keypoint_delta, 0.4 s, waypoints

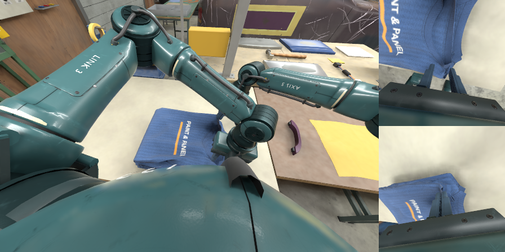R 132 404 370, -27 96 4, 95 28 -16, 2. L 105 405 172, -17 98 5, 95 18 -24, 36. Base. Head 18 52. Camera 1340, 0 79 62, 100 0 0

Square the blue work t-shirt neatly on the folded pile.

R500500500504501499496499501 L481486489507500487528506530 B500500500 E500499
